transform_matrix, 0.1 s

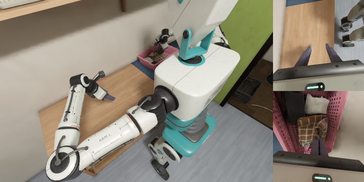R 608 -429 107, 46 -26 -85, 86 -13 50, 3. L 390 270 201, 18 -43 -89, -98 -10 -15, 61. Base. Camera -118 419 773, 54 -38 -75, -66 -75 -9
right matrix: 0.239 0.857 0.457 0.608 0.957 -0.129 -0.259 -0.429 -0.163 0.499 -0.851 0.107; gripper: 0.003
left matrix: 0.027 -0.983 0.183 0.390 -0.899 -0.104 -0.426 0.270 0.437 -0.153 -0.886 0.201; gripper: 0.061
base: 0.000 0.000 0.000

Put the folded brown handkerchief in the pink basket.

right matrix: 0.250 0.847 0.470 0.597 0.956 -0.140 -0.256 -0.427 -0.151 0.513 -0.845 0.097; gripper: 0.006
left matrix: 0.026 -0.983 0.183 0.390 -0.899 -0.103 -0.425 0.270 0.437 -0.153 -0.886 0.201
